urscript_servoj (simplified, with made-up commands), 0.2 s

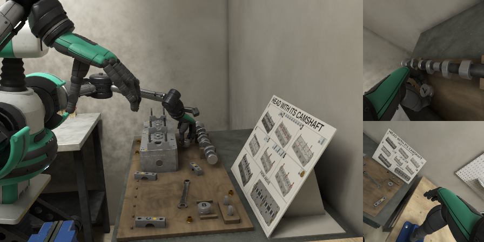R joints 138 84 -73 122 -79 106 -141, 351 -317 1214, 0 0 -100, 100 1 0, 96, tips 15 -12 123, 21 106 124, 4 106 125, -13 107 122, -28 104 102. L joints 102 64 -99 100 52 -90 85, 544 401 899, -13 11 -98, -64 -77 0, 28, tips 15 -25 124, 24 -68 125, 7 -68 125, -10 -40 62, -21 -40 56. Torso joints 216. Base. Camera 465 -941 1341, 5 97 -26, 100 -6 -5
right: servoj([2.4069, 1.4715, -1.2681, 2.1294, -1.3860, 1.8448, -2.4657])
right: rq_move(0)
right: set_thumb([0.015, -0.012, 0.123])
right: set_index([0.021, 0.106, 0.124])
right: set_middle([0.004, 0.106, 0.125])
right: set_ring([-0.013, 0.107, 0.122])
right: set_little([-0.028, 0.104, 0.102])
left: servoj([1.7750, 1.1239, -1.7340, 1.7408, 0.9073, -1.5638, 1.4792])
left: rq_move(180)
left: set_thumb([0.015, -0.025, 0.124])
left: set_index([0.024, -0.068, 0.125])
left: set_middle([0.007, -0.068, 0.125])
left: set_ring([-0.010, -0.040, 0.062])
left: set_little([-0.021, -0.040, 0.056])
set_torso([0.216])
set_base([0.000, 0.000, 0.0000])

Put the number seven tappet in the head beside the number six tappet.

right: servoj([2.4070, 1.4725, -1.2681, 2.1299, -1.3859, 1.8446, -2.4662])
left: servoj([1.8248, 1.1316, -1.6863, 1.7569, 0.9426, -1.6381, 1.4299])
left: rq_move(220)
left: set_thumb([0.016, -0.039, 0.121])
left: set_index([0.023, -0.060, 0.124])
left: set_middle([0.006, -0.061, 0.122])
left: set_ring([-0.010, -0.040, 0.059])
left: set_little([-0.021, -0.041, 0.054])
set_base([0.000, 0.000, -0.0002])
